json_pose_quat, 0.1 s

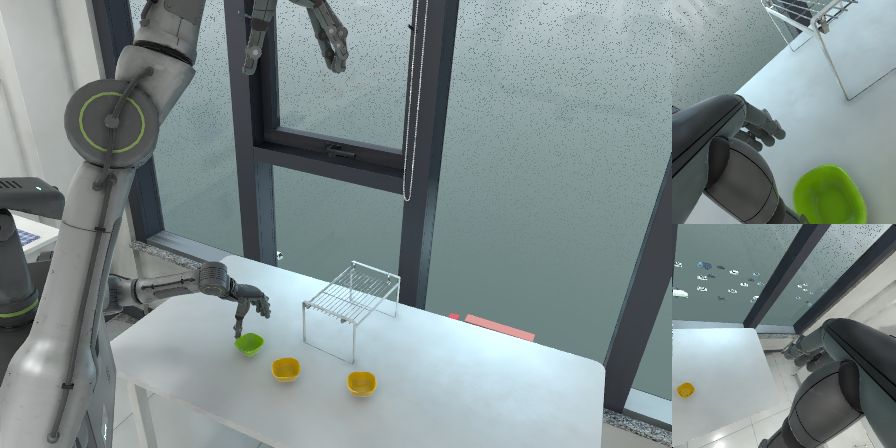R 509 73 938, 0 0 -100, 100 0 0, 114, tips 18 -13 147, 25 124 148, 5 125 149, -15 125 145, -33 123 122. L 478 545 78, 1 0 -100, -81 -59 -1, 105, tips 18 6 148, 25 -117 149, 5 -117 149, -15 -118 145, -33 -118 125. Camera 305 -759 1093, 28 84 -46, 95 -31 1
{"right": {"position": [0.509, 0.073, 0.938], "rotation": [0.000, -0.707, -0.707, 0.002], "gripper": 0.114, "thumb": [0.018, -0.013, 0.147], "index": [0.025, 0.124, 0.148], "middle": [0.005, 0.125, 0.149], "ring": [-0.015, 0.125, 0.145], "little": [-0.033, 0.123, 0.122]}, "left": {"position": [0.478, 0.545, 0.078], "rotation": [0.002, -0.890, 0.455, -0.002], "gripper": 0.105, "thumb": [0.018, 0.006, 0.148], "index": [0.025, -0.117, 0.149], "middle": [0.005, -0.117, 0.149], "ring": [-0.015, -0.118, 0.145], "little": [-0.033, -0.118, 0.125]}}

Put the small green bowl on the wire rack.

{"right": {"rotation": [0.001, -0.707, -0.708, 0.001]}, "left": {"position": [0.463, 0.518, 0.086], "rotation": [0.002, -0.865, 0.501, -0.002], "middle": [0.005, -0.118, 0.149]}}
